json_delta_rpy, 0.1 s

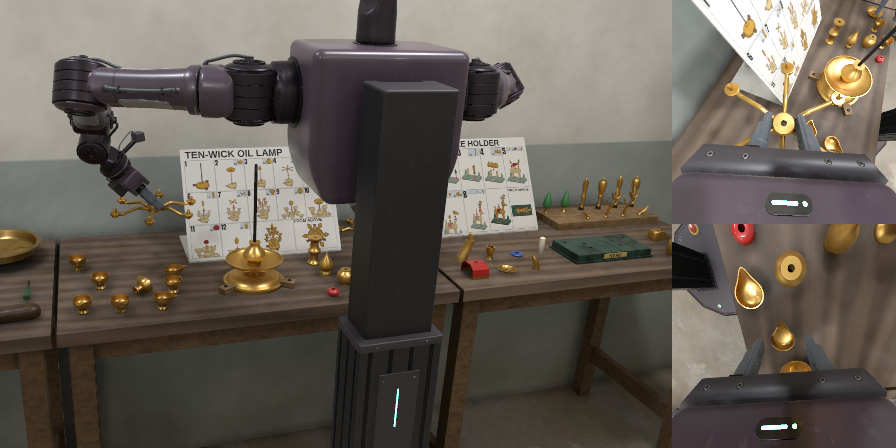R 328 -185 847, 0 0 -100, 100 -1 0, 57. L 528 353 962, 20 -63 -75, -95 -30 -1, 33. Base. Camera -1132 511 1536, 87 -34 -35, -34 -94 6

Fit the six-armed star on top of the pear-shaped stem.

{"left": {"position": {"x": -10.2, "y": -18.8, "z": 16.4}, "rotation": {"roll": -0.2, "pitch": -0.2, "yaw": -2.0}, "grip": 0.19}}
